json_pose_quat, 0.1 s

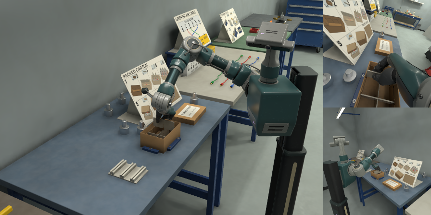R 513 -136 100, 30 -28 -91, -59 -81 5, 0, tips 15 39 124, 24 52 126, 6 53 125, -10 43 56, -22 42 51. Base. Camera 522 1349 878, -1 -90 -43, -100 1 0
{"arm": {"position": [0.513, -0.136, 0.100], "rotation": [0.088, 0.931, -0.299, 0.190], "gripper": 0.000, "thumb": [0.015, 0.039, 0.124], "index": [0.024, 0.052, 0.126], "middle": [0.006, 0.053, 0.125], "ring": [-0.010, 0.043, 0.056], "little": [-0.022, 0.042, 0.051]}, "base": [0.000, 0.000, 0.000]}

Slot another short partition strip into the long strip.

{"arm": {"position": [0.512, -0.137, 0.099], "rotation": [0.093, 0.932, -0.290, 0.197], "thumb": [0.019, 0.054, 0.119], "index": [0.022, 0.044, 0.123], "middle": [0.006, 0.047, 0.122], "little": [-0.021, 0.042, 0.051]}}
